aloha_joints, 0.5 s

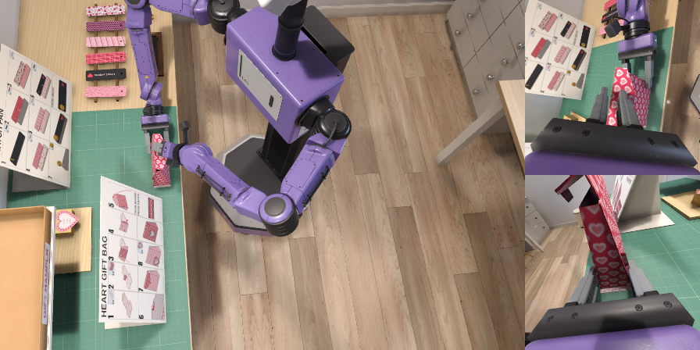R joints 81 62 40 108 73 -32 3, 422 -163 39, 46 79 -41, 87 -50 0, 54. L joints 94 26 65 112 45 25 -26, 437 -107 177, 23 -72 -65, -65 38 -66, 20. Torso joints 826. Base. Camera 674 524 1638, -29 -23 -93, -78 62 9
[1.634, 0.450, 1.131, 1.959, 0.786, 0.433, -0.454, 0.21, 1.408, 1.082, 0.705, 1.884, 1.281, -0.554, 0.051, 0.57, 0.826, 0.000, 0.000, 0.000]

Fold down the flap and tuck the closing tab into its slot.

[1.481, 0.486, 1.162, 1.954, 0.558, 0.451, -0.405, 0.21, 1.409, 1.079, 0.703, 1.880, 1.278, -0.557, 0.061, 0.51, 0.826, 0.000, 0.000, 0.000]
